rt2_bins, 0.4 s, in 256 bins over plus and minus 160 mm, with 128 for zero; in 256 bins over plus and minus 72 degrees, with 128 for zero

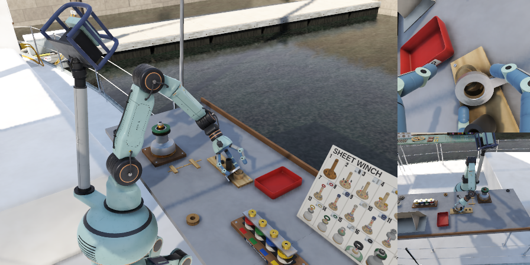R 323 -311 55, -11 -73 -68, -22 68 -69, 84, tips 0 -50 147, 43 25 147, -43 25 146. Base. Camera -743 -1010 941, 67 56 -49, 62 -78 -5

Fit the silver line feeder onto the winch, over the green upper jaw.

0 128 128 127 129 128 128 105 128 128 128 128 128 128 128 128 128 128 128 128
